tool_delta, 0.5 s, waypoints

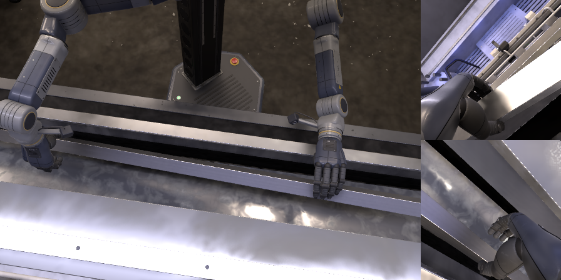R -421 1008 355, 2 85 52, -12 52 -85, 54, tips 15 12 124, 21 81 125, 4 82 125, -12 82 122, -27 84 109. L 291 964 223, -7 54 -84, 23 83 52, 44, tips 15 -11 124, 22 -70 125, 4 -70 125, -12 -70 122, -27 -69 109. Camera 1988, 1 94 35, 100 -1 0

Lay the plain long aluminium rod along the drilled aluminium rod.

R420505524503494499501t500500500i500500500m500500500r500500500l500500500 L500498497500500500485t501452485i498520493m500506498r500505499l499502500
